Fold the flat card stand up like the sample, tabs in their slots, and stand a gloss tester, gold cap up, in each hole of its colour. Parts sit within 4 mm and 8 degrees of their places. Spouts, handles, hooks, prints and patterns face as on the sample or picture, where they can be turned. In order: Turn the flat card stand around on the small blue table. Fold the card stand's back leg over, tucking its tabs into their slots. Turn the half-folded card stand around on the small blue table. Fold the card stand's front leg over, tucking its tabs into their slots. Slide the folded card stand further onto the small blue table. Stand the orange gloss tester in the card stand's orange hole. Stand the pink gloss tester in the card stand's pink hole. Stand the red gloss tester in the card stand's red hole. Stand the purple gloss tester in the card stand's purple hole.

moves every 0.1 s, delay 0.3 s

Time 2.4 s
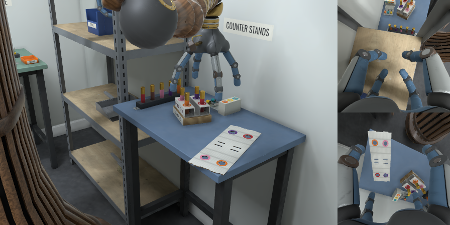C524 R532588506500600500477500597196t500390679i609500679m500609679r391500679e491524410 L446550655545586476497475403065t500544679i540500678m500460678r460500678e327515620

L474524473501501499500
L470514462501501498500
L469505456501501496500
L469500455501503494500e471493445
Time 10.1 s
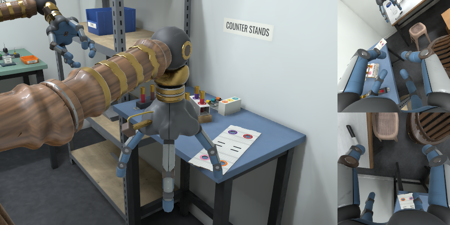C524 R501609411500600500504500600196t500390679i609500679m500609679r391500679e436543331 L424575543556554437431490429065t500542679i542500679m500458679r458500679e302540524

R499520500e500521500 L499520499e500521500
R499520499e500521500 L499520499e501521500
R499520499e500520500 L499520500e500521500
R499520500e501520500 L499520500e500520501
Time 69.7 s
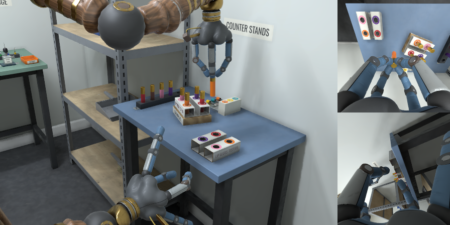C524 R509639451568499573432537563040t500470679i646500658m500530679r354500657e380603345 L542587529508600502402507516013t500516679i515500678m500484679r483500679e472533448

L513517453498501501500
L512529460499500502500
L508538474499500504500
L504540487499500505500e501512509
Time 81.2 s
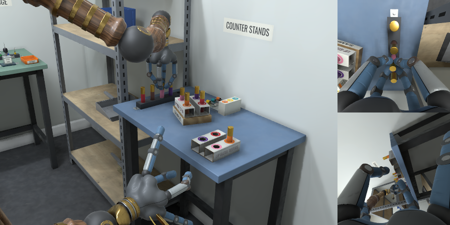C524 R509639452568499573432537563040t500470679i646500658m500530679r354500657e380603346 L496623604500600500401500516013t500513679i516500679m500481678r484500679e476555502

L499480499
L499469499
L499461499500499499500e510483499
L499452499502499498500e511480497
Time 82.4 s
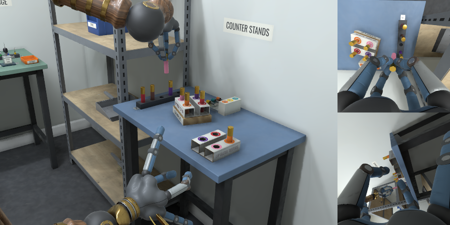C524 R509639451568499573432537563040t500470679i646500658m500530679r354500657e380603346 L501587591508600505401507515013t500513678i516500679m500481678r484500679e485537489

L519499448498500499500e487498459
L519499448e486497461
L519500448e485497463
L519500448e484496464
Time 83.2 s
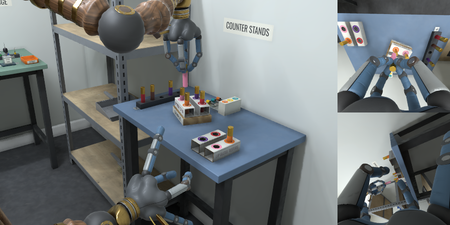C524 R509639451568499573432537563040t500470679i646500658m500530679r354500657e380603346 L518586545508600504401508515013t500513678i516500679m500481678r484500679e473536451

L519499449e484494476
L519500449e484494477
L519500449499500500500e485493479
L519502450e486494482
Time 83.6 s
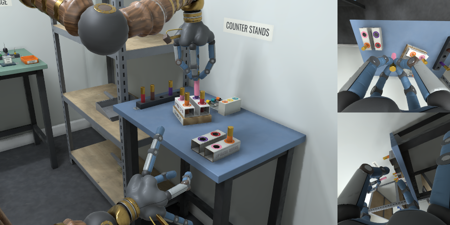C524 R509639451568499573432537563040t500470679i646500658m500530679r354500657e380603346 L527586522509600501402509515013t500513678i516500679m500481678r484500679e465533437

L519506451498500500500e488496486
L516518456498500501500e490502491
L514530464499500503500e493508497
L509538477500500504500e498513504
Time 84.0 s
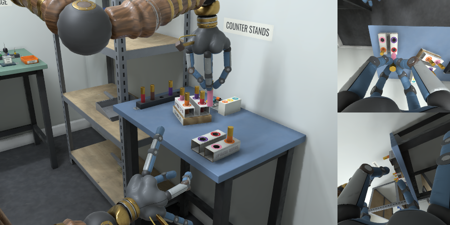C524 R509639451568499573432537563040t500470679i646500658m500530679r354500657e380603345 L536587499508600501402508515013t500513678i516500679m500481678r484500679e457531427

L504540488500501505500e501515508
L501535497500501503500e502514509
L499527501500500501500
L499518502
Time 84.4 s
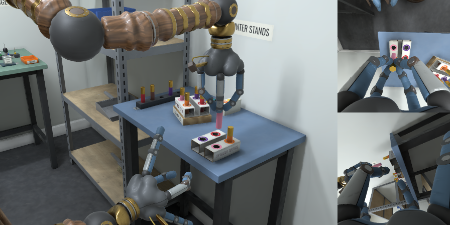C524 R509639451568499573432537563040t500470679i646500658m500530679r354500657e380603346 L541601485503600500401503515013t500513678i516500679m500481678r484500679e453534425

L499511501
L499504501499500500500
hold
hold
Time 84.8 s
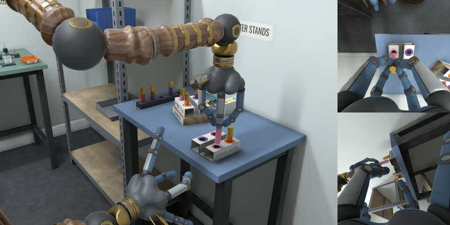C524 R509639451568499573432537563040t500470679i646500658m500530679r354500657e380603346 L541612485500600501401500516013t500513678i516500679m500481678r484500679e453539428

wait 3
L499499502
hold
L499500502
hold
hold
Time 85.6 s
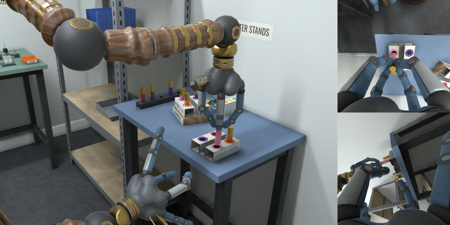C524 R509639451568499573432537563040t500470679i646500658m500530679r354500657e380603346 L541613485500600500401500516013t500513678i516500679m500481678r484500679e453540428

hold
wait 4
L497500501499500498500
L495501501499500497500
L495501501499500497500t500487493m501523487r521498487
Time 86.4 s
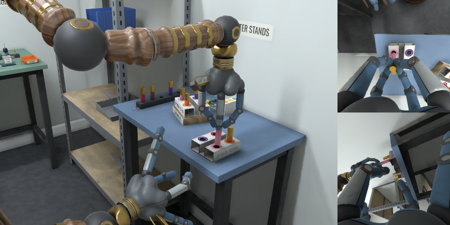C524 R509639451568499573432537563040t500470679i646500658m500530679r354500657e380603346 L541613485500600500401500516013t500513678i516500679m500481678r484500679e453540428

L496501500498500498500
L497503501
L499504501
L499505501
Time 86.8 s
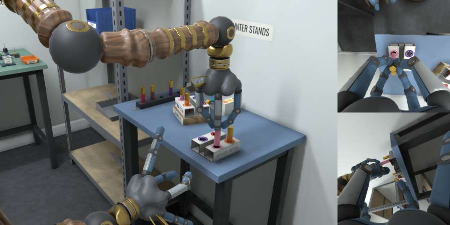C524 R509639451568499573432537563040t500470679i646500658m500530679r354500657e380603346 L540614485504600499401504516013t500513679i516500679m500481678r484500679e451541427

L499504501500500499500
L499502501
hold
hold
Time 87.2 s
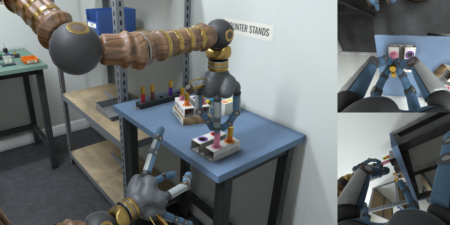C524 R509639451568499573432537563040t500470679i646500658m500530679r354500657e380603346 L540616485504600498401504516013t500513679i516500679m500481678r484500679e451541427

L499504501
L499509501
L499511501e502502503
L499511501
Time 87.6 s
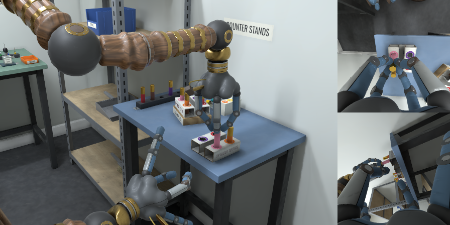C524 R509639451568499573432537563040t500470679i646500658m500530679r354500657e380603346 L540616485505600498401505516013t500513679i516500679m500481678r484500679e451542427

L499509501
L498507501t500490495i483499490m500517491r516499491
L499505500t500497498i494500497m500506497r506500497
L499504501t500501500i501500500m500499500r499500500
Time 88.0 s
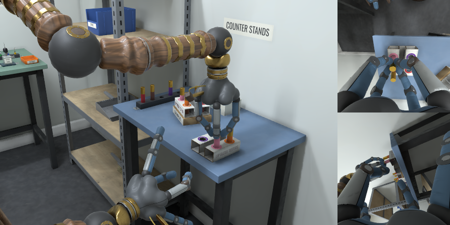C524 R509639451568499573432537563040t500470679i646500658m500530679r354500657e380603346 L540621485505600498401505516013t500513679i516500679m500481678r484500679e451543428

Lt500501500i501500500m500499500r499500500
Lt500501500i501500500m500499500r499500500
Lt500502499i502500499m500498499r498500499
Lt500507499i505500499m500495499r495500499
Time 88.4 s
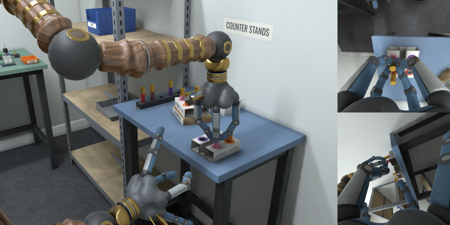C524 R509639451568499573432537563040t500470679i646500658m500530679r354500657e380603346 L540624485505600498401505515016t500515679i518500679m500479679r482500679e450545428

Lt500512500i510500500m500490500r490500500
L499497500500500501500i508500500m500492500r492500500
L499491500501500502500m500497500
L500480501501500503500m500501500
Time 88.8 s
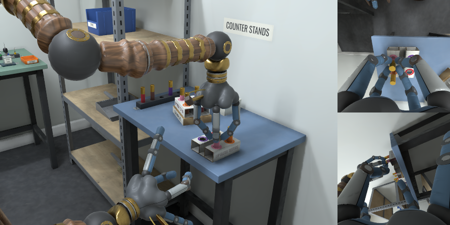C524 R509639451568499573432537563040t500470679i646500658m500530679r354500657e380603346 L540624485505600498401505516025t500520678i521500678m500476678r479500678e450545428

L500466501501501503500m500502501e509484499
L496459506501501502500r500500501e508481497
L488462518501500500500m500501500e505486497
L481471531500500499500e505494501
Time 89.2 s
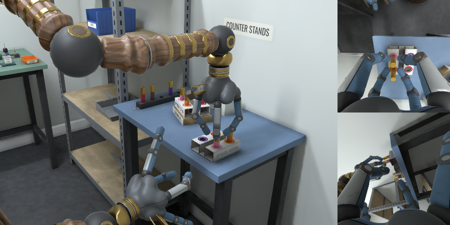C524 R509639451568499573432537563040t500470679i646500658m500530679r354500657e380603346 L540618485501600499401502516038t500528679i528500679m500471678r472500678e451543428

L475485542e507501507
L471496548
L470501550
L470501549
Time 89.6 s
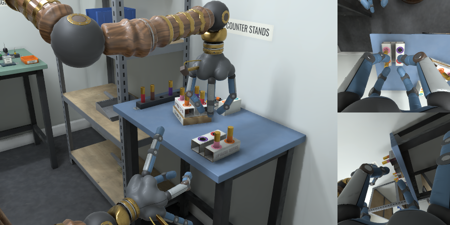C524 R509639451568499573432537563040t500470679i646500658m500530679r354500657e380603346 L534603494502600500401502517036t500528679i528500679m500472679r472500679e453537426

L470500548e511508518
L470500548e513507520
L470499549501499500500e514509523
L470500549e514510525
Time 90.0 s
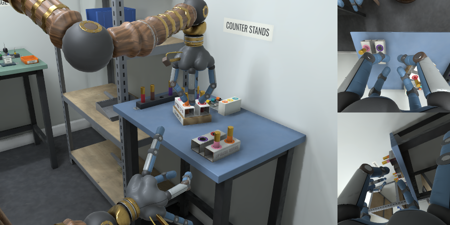C524 R509639451568499573432537563040t500470679i646500658m500530679r354500657e380603345 L521603515502600499401502517036t500528679i528500679m500472679r472500679e456542432

L470500549e515509528
L470500549e515508531
L470499548e521494529
L470499548e523489530
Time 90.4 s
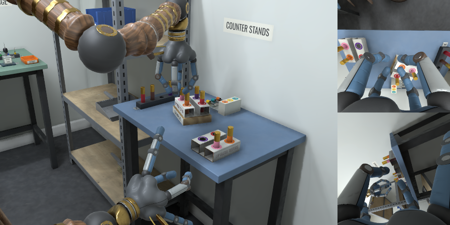C524 R509639451568499573432537563040t500470679i646500658m500530679r354500657e380603345 L509603536502600500401502516036t500528679i528500679m500472679r472500679e462545442

L470499548e519498535
L470500548501500501500e514506538
L470502548e512508540
L471505545e509509540
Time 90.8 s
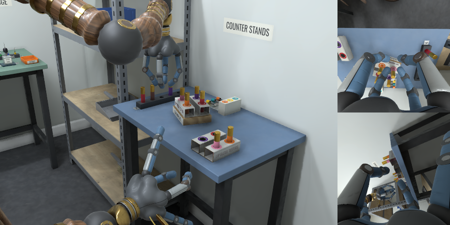C524 R509639451568499573432537563040t500470679i646500658m500530679r354500657e380603345 L496603558502600500401502516036t500528679i528500679m500472679r472500679e471544455

L473510540500500501500e506510537
L477513533e502511531
L482514524e500509523
L487513516
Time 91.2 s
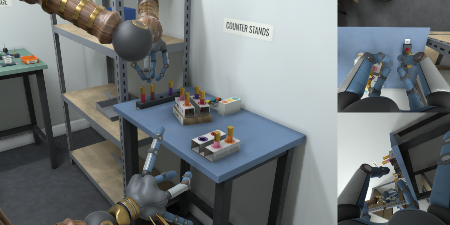C524 R509639451568499573432537563040t500470679i646500658m500530679r354500657e380603345 L483605578501600500401501516036t500528679i528500679m500472679r472500679e477547473

L491509510
L494504506
hold
L498499500500500501500
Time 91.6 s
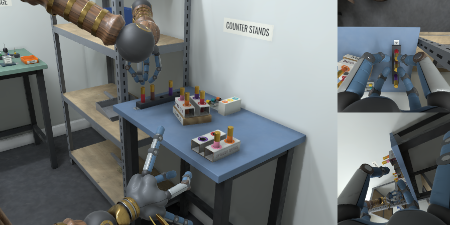C524 R509639452568499573432537563040t500470679i646500658m500530679r354500657e380603345 L477611588500600499401500516036t500528679i528500679m500472679r472500679e478551485

L499499499
hold
hold
hold
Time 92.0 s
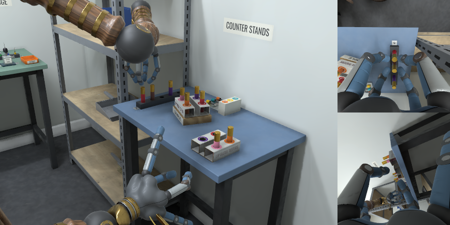C524 R509639451568499573432537563040t500470679i646500658m500530679r354500657e380603345 L476612589499600500401500516036t500528679i528500679m500472679r472500679e477552486

L499499499
L499499498
hold
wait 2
L499507501
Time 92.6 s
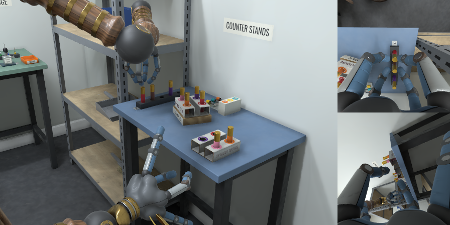C524 R509639451568499573432537563040t500470679i646500658m500530679r354500657e380603346 L476612589499600500401499516036t500528679i528500679m500472679r472500679e477552486

L498515502500500499500t500497500i498500500m500502500r504500500
L498520501t500495500i496500500m500505500r506500500
L498521501t500495500i496500500r506500499e495508498
L498518500t500495500i495500500m500505500r506500499e496506498
L499510500t500495500i495500500m500505500r506500500e498503498
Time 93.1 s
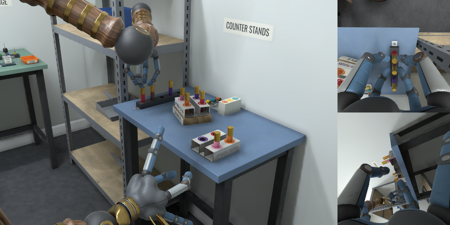C524 R509639451568499573432537563040t500470679i646500658m500530679r354500657e380603345 L476615589500600500401500516035t500527679i527500679m500472679r473500679e476553486

L499504499t500495500i495500500m500505500
Lt500495500i495500500m500505500r505500500
L499499500501500500500t500495500i495500500m500505500r506500500
Lt500499499i499500499m500501499r502500499
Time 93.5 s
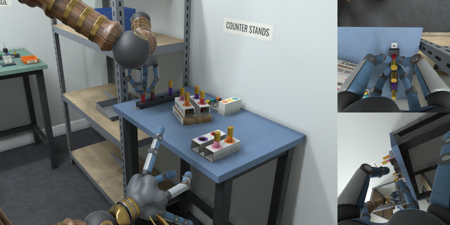C524 R509639452568499573432537563040t500470679i646500658m500530679r354500657e380603346 L475623590500600500401500516022t500520679i522500679m500478679r480500679e475556486

Lt500494496i491500495m500509494r510500494
Lt500488493i483500490m500517490r517500489
Lt500485491i478500487m500522487r522500486
hold
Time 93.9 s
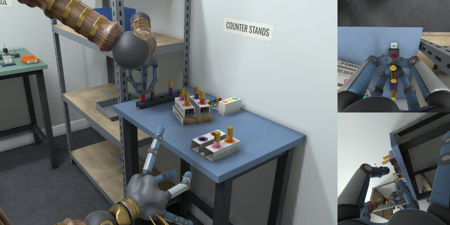C524 R509639451568499573432537563040t500470679i646500658m500530679r354500657e380603346 L475623590500600500401500516016t500517680i519500680m500481680r483500680e474556486

L499497499
L499490499
L499480500
L499469500
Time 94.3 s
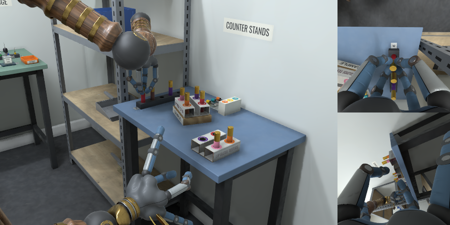C524 R509639452568499573432537563040t500470679i646500658m500530679r354500657e380603346 L475623590500600500401500516013t500515678i517500678m500483678r485500679e474556486

L500459499500500499500e511482502
L499451499501500498500e512479500
L501446497503500496500e511477496
L508449487503499496500e509477486
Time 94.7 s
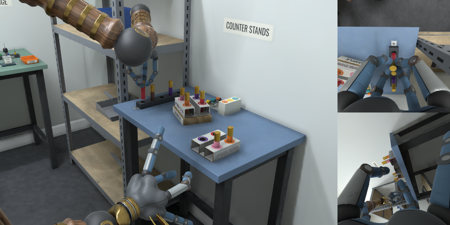C524 R509639452568499573432537563040t500470679i646500658m500530679r354500657e380603346 L475613590500600501401500516013t500515678i517500678m500483678r485500679e476554486

L517457476502499496500e507476475
L527473466e506467462
L533487459500501499500e500470456
L536496455499501500500e492483456
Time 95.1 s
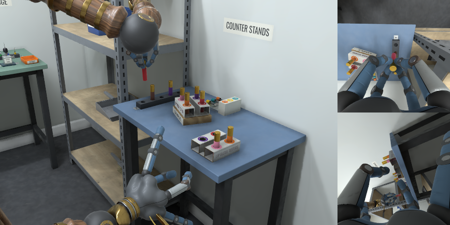C524 R509639452568499573432537563040t500470679i646500658m500530679r354500657e380603346 L478591586506600504401505515013t500515678i517500678m500483678r485500679e481544483

L535499455498500500500e488493459
L535499456e487494463
L536499457499500499500e487493466
L536499457499500499500e487492469
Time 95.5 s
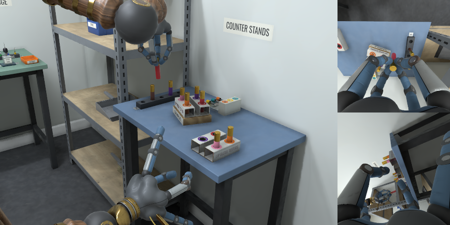C524 R509639451568499573432537563040t500470679i646500658m500530679r354500657e380603346 L493586568508600504402507516013t500515678i517500678m500483678r485500678e480533466

L535500456e487492472
L535499457498500499500e488492475
L535499457e489492478
L535499457e490492481
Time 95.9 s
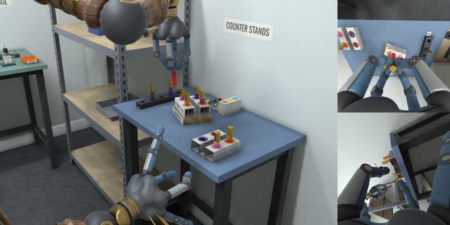C524 R509639451568499573432537563040t500470679i646500658m500530679r354500657e380603346 L509586549508600503402508516013t500515678i517500678m500483678r485500678e474530450

L535500457e490493482
L535501457499501499500e492493486
L535504457498501500500
L532516462499500501500
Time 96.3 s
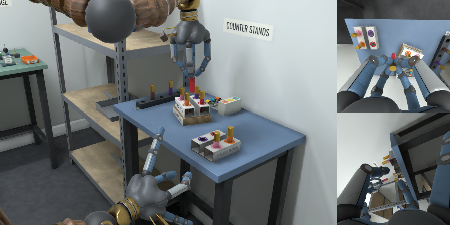C524 R509639451568499573432537563040t500470679i646500658m500530679r354500657e380603346 L525586529508600502401508515013t500515678i517500678m500483678r485500678e469527439

L527529468499500502500
L518538479499500503500e500513506
L510541489499500504500e502515510
L503536497499500503500e501521512
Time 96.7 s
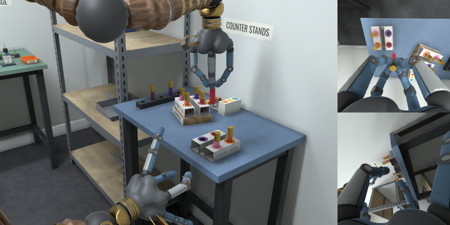C524 R509639451568499573432537563040t500470679i646500658m500530679r354500657e380603346 L540591511506600501401506516013t500515678i517500678m500483678r485500678e465526434

L499529501e500521511
L498519502500500500500
L499511501
L499504501
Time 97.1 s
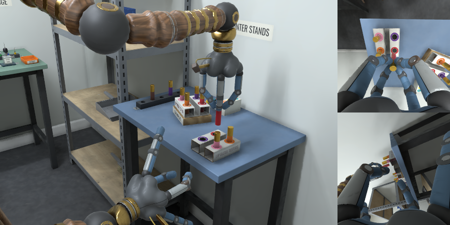C524 R509639451568499573432537563040t500470679i646500658m500530679r354500657e380603345 L544608506500600500401500516013t500515678i517500678m500483678r485500678e465533437

hold
hold
hold
hold
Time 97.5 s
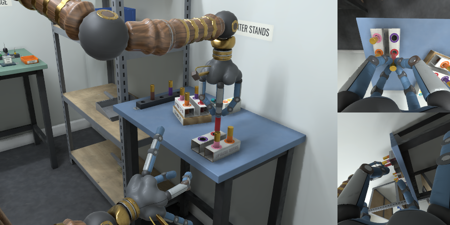C524 R509639451568499573432537563040t500470679i646500658m500530679r354500657e380603345 L544612506500600500401500516013t500515678i517500678m500483678r485500678e464537439

hold
L499500502
hold
hold
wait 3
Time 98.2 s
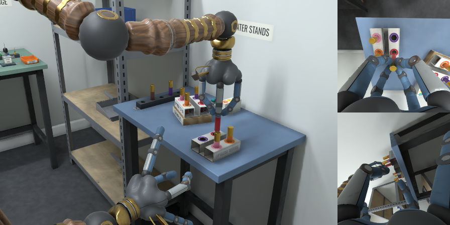C524 R509639451568499573432537563040t500470679i646500658m500530679r354500657e380603345 L544612507500600500401500516013t500515678i517500678m500483678r485500678e464537439

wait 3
L497501500
L496503500
L496504499
L497503499
L498503500
L498504501
L499505501
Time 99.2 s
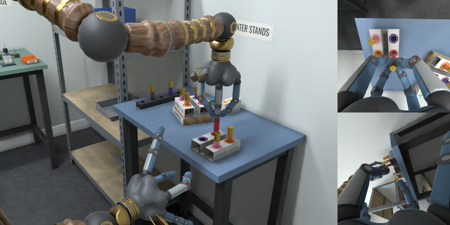C524 R509639451568499573432537563040t500470679i646500658m500530679r354500657e380603345 L543614506500600500401500516013t500515678i517500678m500483678r485500678e463538438

L499505500
Li479500487m499520489r521501487
hold
L499499501
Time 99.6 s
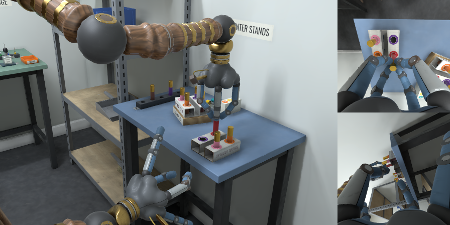C524 R509639451568499573432537563040t500470679i646500658m500530679r354500657e380603345 L543616506500600500401500516013t500515678i517500678m500483678r485500678e463539438

hold
L499500501
L499504501
L499508501
L499511501
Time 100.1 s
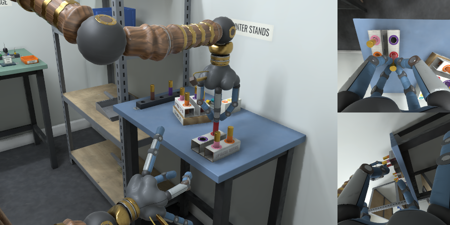C524 R509639451568499573432537563040t500470679i646500658m500530679r354500657e380603345 L543616506500600500401500516013t500515678i517500678m500483678r485500679e463539438

L499511501
L499510501e502502504
L499507500t500490494i484500490m500515491r516500490
L499505500t500496498i494500497m500505497r506500497
